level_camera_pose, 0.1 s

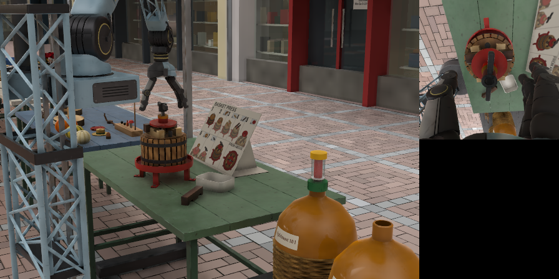R -199 384 2305, 0 100 0, 93 0 37, 139, tips 0 -84 179, 30 93 178, 0 78 182, -30 92 178. Camera 707, 0 23 97, 100 1 0
R450596826500600500593500537139t500500500i500500500m500500500r500500500

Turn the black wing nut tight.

R450596826500600500593500537152t500492497i500499501m500513497r500499500
